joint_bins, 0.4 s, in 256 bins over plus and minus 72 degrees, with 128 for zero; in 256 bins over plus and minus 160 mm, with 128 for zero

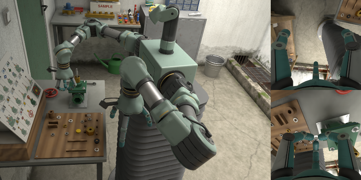R joints 94 55 -104 108 -120 94 -9, 467 -300 137, 0 0 -100, -83 -56 0, 14, tips 0 -14 132, 13 8 132, -13 8 132. L joints 121 68 -81 136 -104 134 -36, 278 298 366, 0 0 -100, 50 -87 0, 142, tips 0 82 147, 71 -41 147, -71 -41 147. Torso joints 405. Base. Camera 487 890 967, -29 -77 -57, -95 29 9

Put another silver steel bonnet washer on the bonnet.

125 138 126 133 125 125 125 0 128 128 128 128 128 128 128 128 128 128 128 128 128 128 128 128 255 128 128 128 128 128 128 128 128 128 128 128 128 128
